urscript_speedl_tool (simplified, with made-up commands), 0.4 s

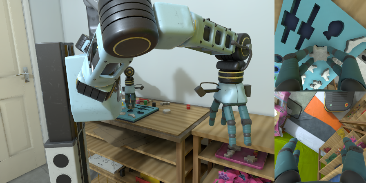R 236 239 534, 0 100 0, -4 0 100, 112, tips 19 -66 131, 19 66 131, -19 66 131, -19 -66 131. L -58 386 1317, 1 100 0, -12 0 -99, 32, tips 18 24 130, 19 -25 131, -19 -24 131, -19 25 131. Base. Camera 452, -1 22 98, 100 4 0

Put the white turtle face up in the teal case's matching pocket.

right: speedl(in_tool([-0.001, 0.001, 0.000, 0.00, 0.00, 0.00]), a=5)
right: rq_move(0)
right: set_thumb([0.000, 0.000, 0.000])
right: set_index([0.000, 0.000, 0.000])
right: set_middle([0.000, 0.000, 0.000])
right: set_ring([0.000, 0.000, 0.000])
left: speedl(in_tool([-0.007, 0.001, 0.023, 0.00, 0.00, 0.02]), a=5)
left: rq_move(216)
left: set_thumb([0.000, 0.000, 0.000])
left: set_index([0.000, 0.000, 0.000])
left: set_middle([0.000, 0.000, 0.000])
left: set_ring([0.000, 0.000, 0.000])
set_base([0.000, 0.000, 0.000])
